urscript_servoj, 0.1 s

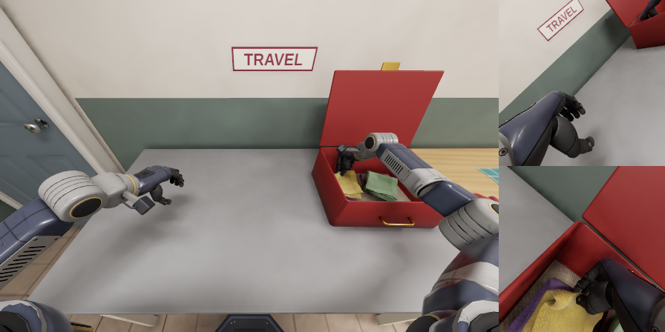R joints 48 81 -85 48 80 -57 0, 659 -409 883, -10 0 -99, 99 0 -10, 1, tips 8 34 124, 22 48 125, 1 52 127, -13 49 122, -28 48 109. L joints 85 75 -78 127 67 -60 22, 444 235 1001, 24 -8 -97, -91 32 -25, 46, tips 15 -16 124, 21 -78 126, 4 -78 125, -13 -78 122, -28 -80 109. Torso joints 538. Base. Head 0 42. Camera 117 0 1406, 74 0 -67, 0 -100 0
servoj([0.8334, 1.4117, -1.4760, 0.8363, 1.3884, -0.9869, -0.0039]) # right
rq_move(251) # right
set_thumb([0.008, 0.034, 0.124]) # right
set_index([0.022, 0.048, 0.125]) # right
set_middle([0.001, 0.052, 0.127]) # right
set_ring([-0.013, 0.049, 0.122]) # right
set_little([-0.028, 0.048, 0.109]) # right
servoj([1.4759, 1.3130, -1.3576, 2.2093, 1.1676, -1.0446, 0.3851]) # left
rq_move(132) # left
set_thumb([0.015, -0.016, 0.124]) # left
set_index([0.021, -0.078, 0.126]) # left
set_middle([0.004, -0.078, 0.125]) # left
set_ring([-0.013, -0.078, 0.122]) # left
set_little([-0.028, -0.080, 0.109]) # left
set_torso([0.538])
set_base([0.000, 0.000, 0.0000])
set_head([0.0007, 0.7334])

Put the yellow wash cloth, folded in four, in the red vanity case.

servoj([0.8308, 1.3826, -1.4867, 0.8279, 1.3710, -0.9241, 0.0031]) # right
rq_move(255) # right
set_thumb([0.020, 0.073, 0.106]) # right
set_index([0.018, 0.028, 0.114]) # right
set_middle([0.005, 0.038, 0.120]) # right
set_ring([-0.013, 0.047, 0.121]) # right
set_little([-0.028, 0.049, 0.109]) # right
servoj([1.4752, 1.3145, -1.3559, 2.2091, 1.1695, -1.0455, 0.3855]) # left
rq_move(130) # left
set_base([0.000, 0.000, 0.0003])
